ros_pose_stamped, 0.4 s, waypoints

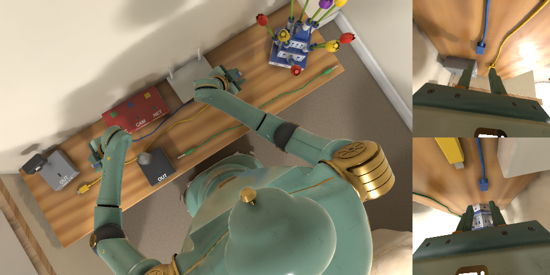R 429 -242 66, 7 -70 -71, 100 10 0, 36. L 430 353 69, 1 65 -76, -100 1 -1, 36. Base. Camera 218 32 1227, 7 -5 -100, -53 -85 0
right_pose: {position: {x: 0.4294, y: -0.2416, z: 0.0656}, orientation: {x: 0.621, y: 0.686, z: -0.255, w: 0.280}}
right_gripper: {position: 0.0357}
left_pose: {position: {x: 0.4305, y: 0.3531, z: 0.0690}, orientation: {x: -0.661, y: 0.665, z: 0.241, w: 0.249}}
left_gripper: {position: 0.0359}
base: {forward: 0.0000, left: 0.0000, turn_left: 0.000}

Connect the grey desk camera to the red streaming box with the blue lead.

right_pose: {position: {x: 0.4297, y: -0.2415, z: 0.0582}, orientation: {x: 0.620, y: 0.686, z: -0.256, w: 0.281}}
left_pose: {position: {x: 0.4300, y: 0.3537, z: 0.0626}, orientation: {x: -0.662, y: 0.664, z: 0.242, w: 0.251}}
base: {forward: 0.0003, left: 0.0000, turn_left: 0.000}
